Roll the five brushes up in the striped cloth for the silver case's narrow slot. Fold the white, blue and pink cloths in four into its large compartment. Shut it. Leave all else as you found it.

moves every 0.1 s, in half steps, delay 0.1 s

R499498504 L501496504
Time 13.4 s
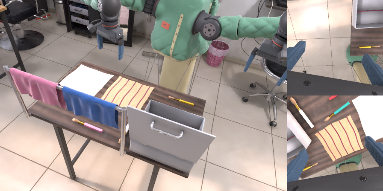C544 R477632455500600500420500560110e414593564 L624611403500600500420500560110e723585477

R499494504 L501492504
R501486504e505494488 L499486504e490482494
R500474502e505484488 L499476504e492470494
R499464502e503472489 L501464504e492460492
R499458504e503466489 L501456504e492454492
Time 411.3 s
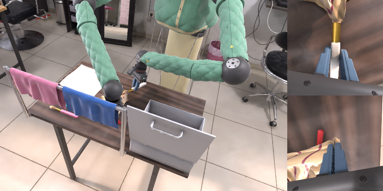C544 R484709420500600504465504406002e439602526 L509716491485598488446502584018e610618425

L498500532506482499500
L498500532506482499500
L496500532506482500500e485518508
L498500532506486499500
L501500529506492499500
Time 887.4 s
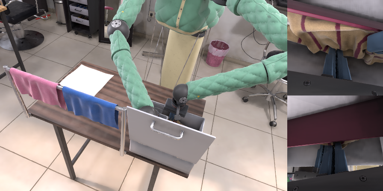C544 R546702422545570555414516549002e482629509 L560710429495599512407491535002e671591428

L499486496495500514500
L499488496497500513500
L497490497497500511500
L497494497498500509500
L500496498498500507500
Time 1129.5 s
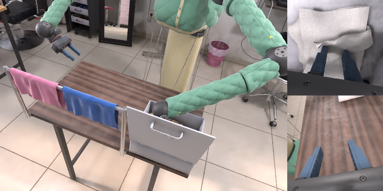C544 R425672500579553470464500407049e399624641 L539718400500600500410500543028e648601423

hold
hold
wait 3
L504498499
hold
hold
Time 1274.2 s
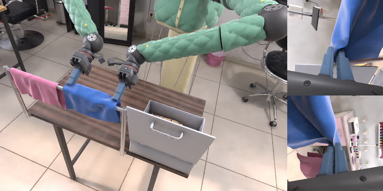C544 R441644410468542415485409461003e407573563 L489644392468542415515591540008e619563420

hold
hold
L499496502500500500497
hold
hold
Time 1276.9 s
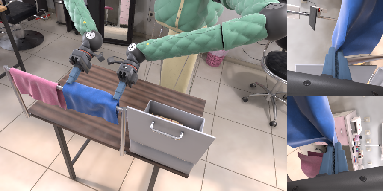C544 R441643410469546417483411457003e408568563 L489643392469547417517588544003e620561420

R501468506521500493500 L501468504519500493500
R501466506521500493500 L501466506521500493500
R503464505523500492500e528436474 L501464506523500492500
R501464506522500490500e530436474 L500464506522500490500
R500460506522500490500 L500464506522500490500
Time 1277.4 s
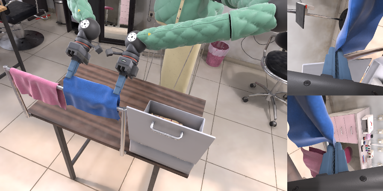C544 R441635411472562426478421442003e412552560 L490635392472562427522578558003e623554421

R500464508523500492500 L500464508522500490500
R500462508523500492500 L500462508523500492500
R502462508524500490500 L500460508523500492500
R504464509522500490500 L502462508522500490500
R502462508523500492500 L502460508522500490500e483484504
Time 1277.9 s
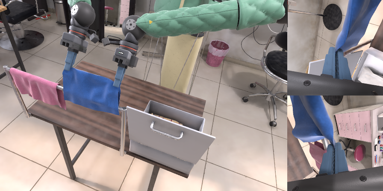C544 R441626412478578441472437427003e417537558 L490626394478578442527563573003e624548422

R501460510523500492500 L502458510523500492500
R502456510522500490500e516500475 L502456510523500492500
R503452512522500490500 L502454510522500490500
R505448513523500492500 L503448514520500491500
R506448517523500492500 L504448517520500491500
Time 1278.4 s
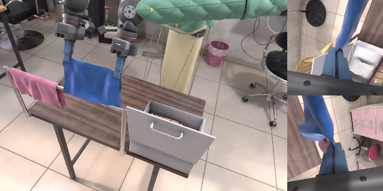C544 R442615413485590458468455416003e421532556 L490616395484590459532544584003e624542424

R505460521521500493500 L507458521521500493500
R506472523519500493500 L508472523519500493500
R504486530515500494500e506508484 L505486530515500494500e476502502
R501494537509500496500 L501496535511500495500
R499498544507500496500 L498498542507500496500
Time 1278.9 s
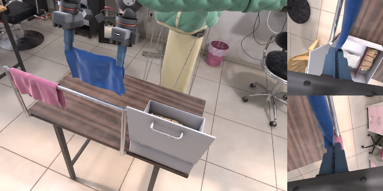C544 R444607418491596475466473410003e422530555 L492607400490596475534527590003e624540425

R499500544506500499500 L499498544505500497500
R499500535504500499500 L499498537
R499500529504500499500 L499500529504500499500
L500498516
R500498506
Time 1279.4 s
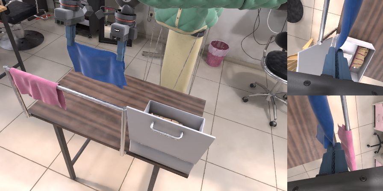C544 R443608426492597479466478409003e419529561 L492608408492597479535522591003e623539425

hold
hold
hold
hold
hold
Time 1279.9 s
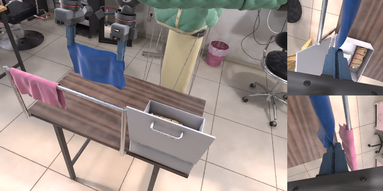C544 R443608427493598480466479409003e419529561 L492608409492598480535521591003e622539425

R501496504
hold
hold
hold
hold
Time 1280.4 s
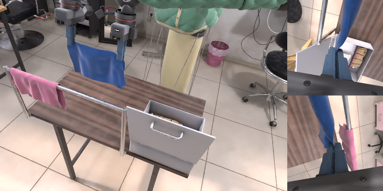C544 R443608427493598480466479409003e419529561 L492608409492598480535521591003e622539425

hold
hold
hold
hold
hold
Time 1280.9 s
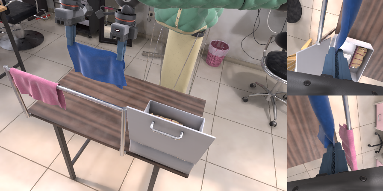C544 R443608427493598480466479409003e419529561 L492608409492598480535521591003e622539425

hold
hold
hold
hold
hold
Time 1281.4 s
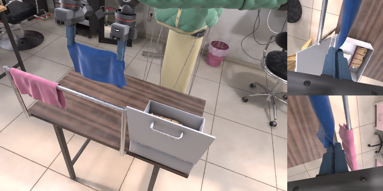C544 R443608427493598480466479409003e419529561 L492608409492598480535521591003e622539425

hold
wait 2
R494498508 L494500508
R487502514e499514490 L487502514
R482504517 L482502517
R480504518 L480502518
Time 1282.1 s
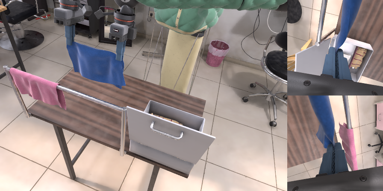C544 R442608428492598480466479409003e418529562 L491608410492598480535521591003e621540425

R478506520 L478506520
R476506521 L476506521e457506501
R475506523 L474508521
R471508524 L471508524
R470510526e489520505 L472510526
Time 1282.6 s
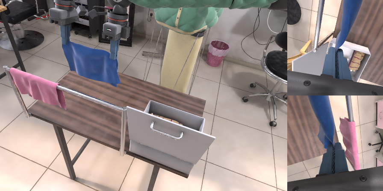C544 R436610433493598480466479409003e415531567 L484611414492598480535521591003e615539425

R468512527e489520505 L468510527
R466512529e487522507 L464514530
R462516530e485528508 L464516530
R460516531e484528510 L463518532
R459518533e484528510 L461518533
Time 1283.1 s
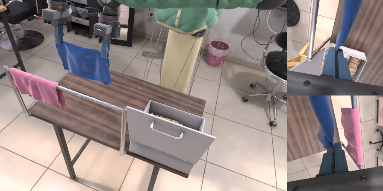C544 R427615439493598480466479409003e411533574 L475615421493598480535521591003e605540426

R459520533e484530510 L459520533
R459524533e484532510 L459522533
R461524533e486528510 L459522533
R461524533 L461524533
R461524533 L460526531
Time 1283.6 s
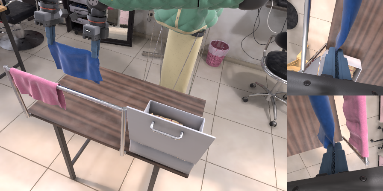C544 R415621447493598480466478409003e406536582 L464621429493598480535521591003e593542427

R460526531 L460526531e437526512
R460528531 L460528531e436524514
R460528531 L459530533e436530514
R460528531 L460530531e438534514
R460532531 L460532531e436534516
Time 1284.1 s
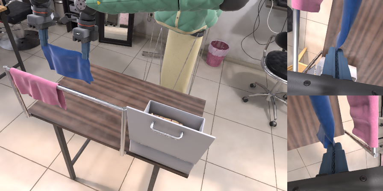C544 R404629455493598480466479409003e401542590 L452629437493598480535521591003e580546430

R462532530 L462530528
R464534530 L464534530
R464534528e492532500 L466534529
R466536527e493530498 L466534527
R470536526e493532498 L468536527
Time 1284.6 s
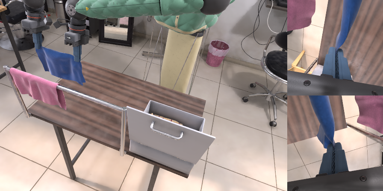C544 R393639463493598480466479409003e398547597 L441639445493598480535521591003e567552434

R470538528e493536498 L470540526
R472538526 L473540525
R475538523 L477540522
R479540522 L478540520e455540520
R481544521 L480544520e452538523
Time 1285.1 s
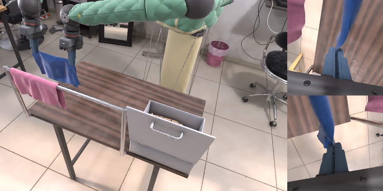C544 R384650469493598480466479409003e396553601 L432650451493598480535521591003e557559438

R480546520 L480546520
R484546517 L484546519
R490528511 L491528513
L499508504
R504496501
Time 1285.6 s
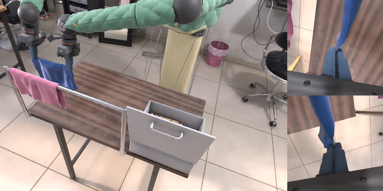C544 R379662474493598480466479409003e394559603 L427662455493598480535521591003e550565441

hold
hold
hold
R502496500 L502498500
R504496499 L504498499
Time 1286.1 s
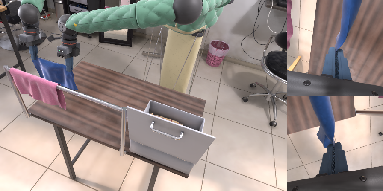C544 R379662474493598480466479409003e394560603 L427662456492598480535521591003e550566441

hold
hold
hold
hold
hold
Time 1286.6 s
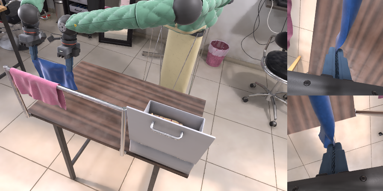C544 R379662474493598480466479409003e394559603 L427662455492598480535521591003e550566441

hold
hold
R498518507e502518475 L498520507
R493542512e500530477 L493542512
R496552516e498540478 L496552516
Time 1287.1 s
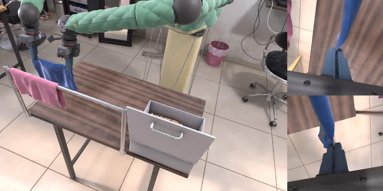C544 R379662474493598480466478409003e394560603 L427662455492598480535521591003e549567441

R500548516 L500546515
R506544517e496550493 L506544515
R511542518498500500500e495558503 L511542518498500500500
R512542522e495556505 L514542523
R512536524496502501500e498536499 L512536524497500503500
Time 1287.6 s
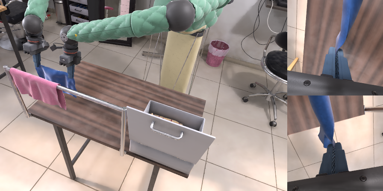C544 R378677478493598480466478409003e393568605 L426677460493598480535521591003e546574443

R515530525497502503500e499526502 L511530526497500503500
R516526529495500503500e498524507 L514526530496500501500
R515524533494500501500 L517522533494500501500
R515520535494500501500 L517518533495500503500
R515516535494500501500 L515518535495500503500e479516516
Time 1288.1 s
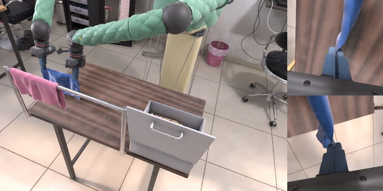C544 R381686485491597475465474410003e392573611 L429686467491597476534526590003e544577444

R516514531495500503500 L514516531494500501500
R516512529495500503500 L514514531492500502500
R514512530492500502500e498530523 L514512530493500504500
R513510528492500502500e498540532 L514510530493500504500
R514510530493500504500e497536528 L515510527494500501500
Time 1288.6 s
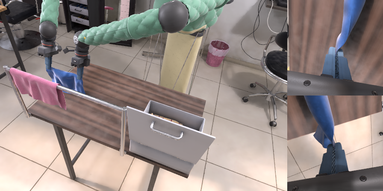C544 R384691493489595471466469411003e391576621 L432690475489595471534531589003e541577446

R513510528495500503500 L515508527494500501500
R513508526494500501500 L512506524495500503500
R513508526494500501500 L512508524495500503500e479512516
R514506523494500501500 L510508524494500501500e478510518
R512506522495500503500 L510508524494500501500e478512518
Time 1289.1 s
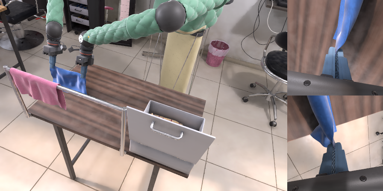C544 R387694500487593465467462414003e391580631 L435694482486593465533537587003e538578448

R512508522495500503500 L512510522494500501500
R511506518494500501500 L509504518494500501500
R511506518494500501500 L509504518495500503500
R509506518 L510504516
R508504516497500503500 L510504516496500501500
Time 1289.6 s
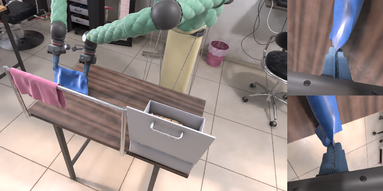C544 R389697506485590460467457416003e391582637 L437696488485591460532542585003e535578451

R510502514497500503500 L508504515496500501500
R508502515496500501500 L508504515496500501500
R507502513496500501500 L509504512496500501500
R507502513496500501500 L507502513
R507502511 L507502511497500503500
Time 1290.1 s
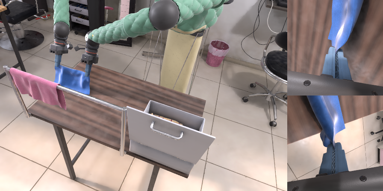C544 R390698509484589457468454417003e392584642 L438698491484589458532545583003e533579453

R506502509498500500500 L504500509
hold
hold
hold
hold
hold
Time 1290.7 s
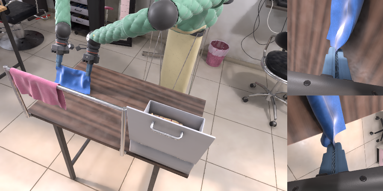C544 R391700511484588456468453418003e392585644 L439699493483588456531547583003e532580453

R503498505495500503500 L506500507496500501500
R507500511489500505500e501510498 L507502513490500502500e478508520
R509502518483500506500e505520528 L509506520487500505500e470508528
R510504522479500507500 L510508524485500506500
R511510526478500510500 L511512528481500507500
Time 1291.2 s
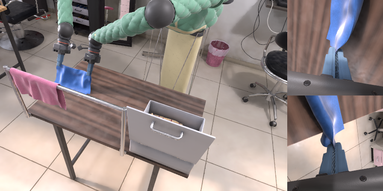C544 R391700514481583448470445422003e393587648 L440701496481585450530553579003e529579456

R512510524476500510500e508526516 L511514526479500507500e474544527
R511510526474500511500e516548546 L513516526479500507500e487566520
R512510524474498511500 L513516526480498509500e490574517
R512516532472500511500 L511518528480500509500e492582518
R510512531472500511500 L510516531479500507500e491580523
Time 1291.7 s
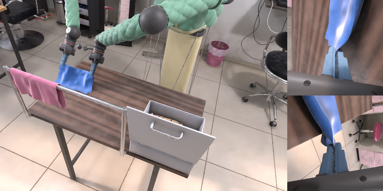C544 R394704519475570433475429434003e397597662 L442705502477575438526567570003e525589461

R509514529473500509500 L511518528481500507500e492576525
R511516526475500508500e520544528 L511518528482500509500e485558531
R512520530476500510500 L514520530482500509500
R514520531476500510500 L515518533483500506500
R517520535480500509500 L515518533486500503500e484548535
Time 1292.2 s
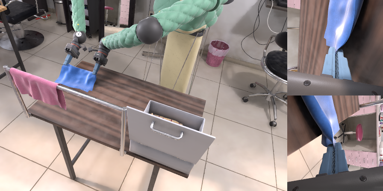C544 R396709528469549418482413455003e403608675 L445711511471560425521580556003e522605467

R517516535485500506500 L514516531491500504500e500560523
R514514531489500505500 L515514525493500504500e503554518
R512510524491500504500 L511508518495500503500
R510504514 L505502513496500501500
R503498505
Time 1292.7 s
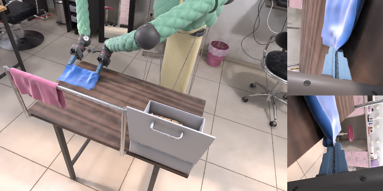C544 R399714536467537413486407465003e406614681 L447715518470553421518585550003e521615472

L502498501
hold
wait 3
R504496499
hold
hold
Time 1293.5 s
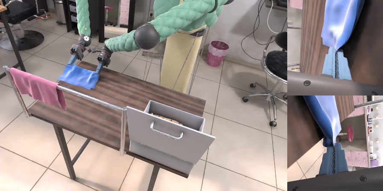C544 R399714536467537413486407465003e407614681 L447715518470553421519585550003e521616473

hold
R506496509 L505498505502500500500
R508498516 L507498513
R510500522 L509500520504500499500
R512502522 L510502524506500499500
R512506522 L512502522
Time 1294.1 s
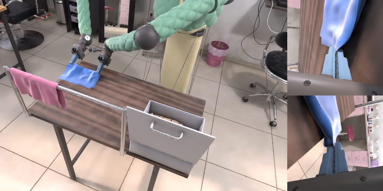C544 R400715539467537413486407465003e407613683 L448715521471555422519583552003e521617474

R512510522 L512502522504500499500
R512512524 L510502522504500499500
R512510522 L510502522504500499500
R508506516 L509500518
R507504511 L507500513502500500500
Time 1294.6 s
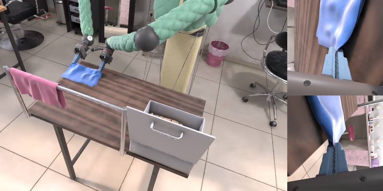C544 R403718545467537413486407465003e408613685 L450717526471558424520581554003e521620475

hold
R502498501
hold
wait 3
R502496501500500500510 L502496501500500500510
hold
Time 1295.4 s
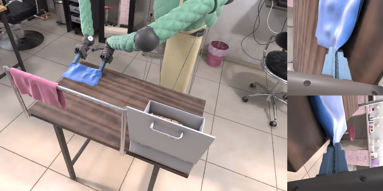C544 R403719546467537413486407465003e409613686 L451717528472559424520581555003e521620475

hold
hold
hold
hold
R506494507 L507490513e490496511
R510490514 L512482524
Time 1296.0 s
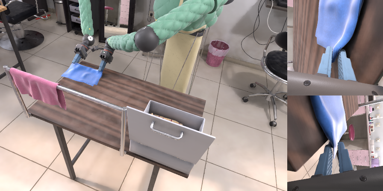C544 R403719546467537413486407465013e409613686 L451717528472559424520581555013e521620475

R512488522 L514474530
R512486524 L515472527
R511484520 L512468515507498502500
R508484516 L511462501515494502500
R507486511503500497500 L517454487521492503500
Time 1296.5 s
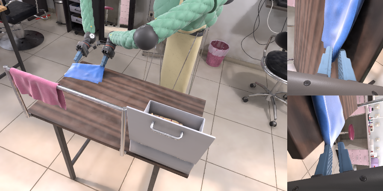C544 R405716552467537413486407465013e409609689 L454710534472561426519579558013e520619476

R505486503509498494500 L526450481521492503500e538478445
R502482500511498493500 L534444473524492504500
R498480500512498491500 L543440468526490504500
R498480500512498491500 L549442465528490503500
R498480499514498488500 L552444462528490503500e578486426
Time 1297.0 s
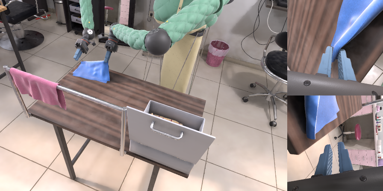C544 R405713553471547416481412457013e410604692 L462696528475576439512564576013e532614460

R495480497514498488500 L554448459522490505500e572482436
R494480500514498490500 L556450459517490504500e572484442
R494482500514498490500 L559452458515490500500e574484444
R495482497514498488500 L563454455515490500500e579484447
R495484497514498488500 L566456452513488503500e584482448
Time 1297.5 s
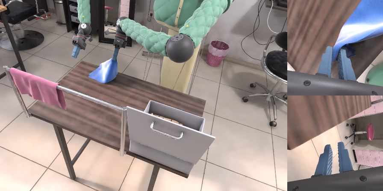C544 R403709552478559423473420446013e409598693 L476684517478585452503550587013e554609442

R495484497514498488500 L572456449513488503500
R497488497514500490500 L574460450515490500500
R497490497514500490500 L575462448515490500500
R497492497511500487500 L579462447515490500500e613478457
R495492497509502485500 L579464447513490503500e614472463
